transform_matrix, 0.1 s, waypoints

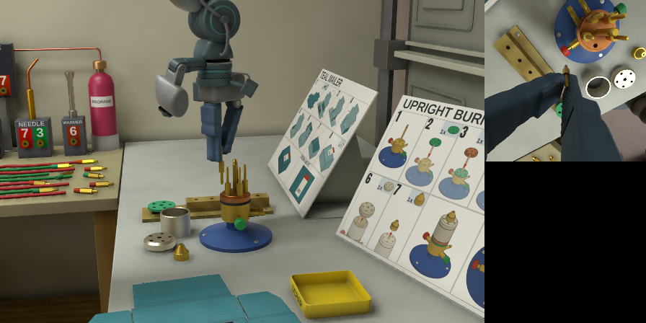R 641 -60 142, -1 0 -100, -97 -25 1, 3. Base. Camera 97 -1012 427, 52 82 -26, 84 -54 -1
matrix: 0.251 -0.968 -0.007 0.641 -0.968 -0.251 -0.004 -0.060 0.002 0.007 -1.000 0.142; gripper: 0.003
base: 0.000 0.000 0.000

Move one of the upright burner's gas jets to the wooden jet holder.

matrix: 0.195 -0.981 0.000 0.645 -0.981 -0.195 0.003 -0.050 -0.003 -0.001 -1.000 0.132; gripper: 0.000
